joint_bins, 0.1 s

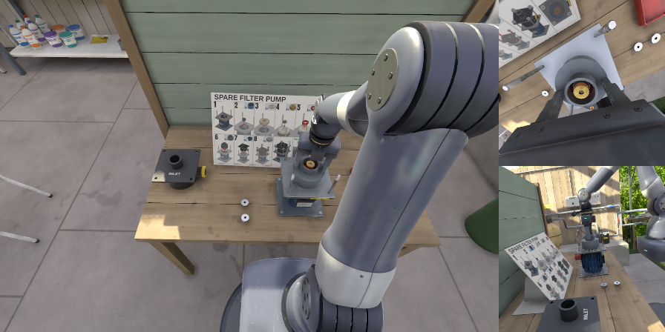R joints 4 29 100 1 52 6, 449 -22 215, -1 1 -100, -17 -98 -1, 76. Torso joints 503. Base. Camera 14 156 799, 59 2 -81, 4 -100 0

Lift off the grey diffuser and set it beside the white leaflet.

127 128 128 126 128 130 83 128 128 128 128
